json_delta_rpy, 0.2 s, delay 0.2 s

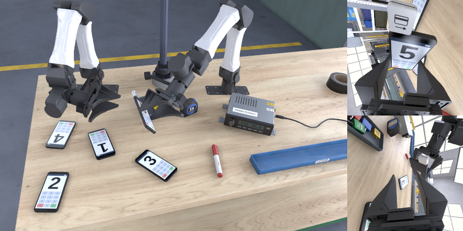R 291 -179 120, 18 95 -26, 18 23 96, 50. L 375 -69 133, 60 -58 -56, -29 49 -82, 67. Camera 1097 -57 765, -74 8 -66, 6 100 6

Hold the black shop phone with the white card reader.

{"right": {"position": {"x": 1.3, "y": 39.5, "z": 8.5}, "rotation": {"roll": 5.2, "pitch": 1.5, "yaw": 0.6}}, "left": {"position": {"x": -2.6, "y": 19.0, "z": -5.9}, "rotation": {"roll": -8.2, "pitch": -1.4, "yaw": 0.4}, "grip": 0.76}}
